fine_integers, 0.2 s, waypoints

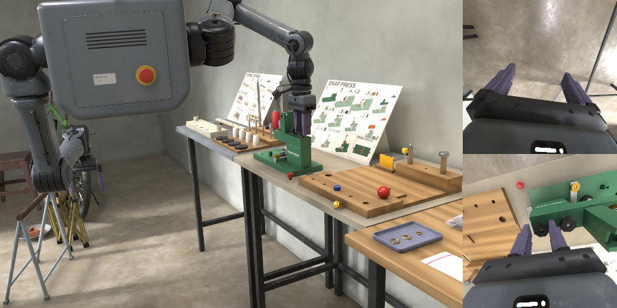R 212 -548 950, 0 0 -100, 98 21 0, 36. L 469 220 759, 0 0 -100, 0 100 0, 94. Base. Camera -1126 -71 1268, 95 -16 -26, -19 -98 -7
21246,-54771,95021,-19737,-24439,72,3616,46889,22049,75939,0,31415,3,9400,0,0,0

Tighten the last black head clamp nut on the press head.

21185,-54749,94928,-18593,-25318,62,2,46888,22043,75948,0,31415,0,9400,-7,-2,-2
